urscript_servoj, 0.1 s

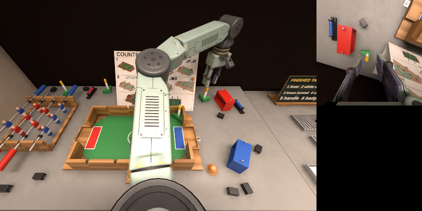R joints -8 107 90 65 73 98 103, 789 -266 153, -1 0 -100, -33 94 1, 39. Torso joints 618. Base. Head 0 46. Camera 237 0 548, 69 0 -72, 0 -100 0
servoj([-0.1455, 1.8755, 1.5755, 1.1267, 1.2822, 1.7042, 1.8026])
rq_move(172)
set_torso([0.618])
set_base([0.000, 0.000, 0.0000])
set_head([-0.0007, 0.8041])

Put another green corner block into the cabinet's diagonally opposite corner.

servoj([-0.1141, 1.8558, 1.6015, 1.0703, 1.3062, 1.6814, 1.7669])
set_head([0.0000, 0.8024])
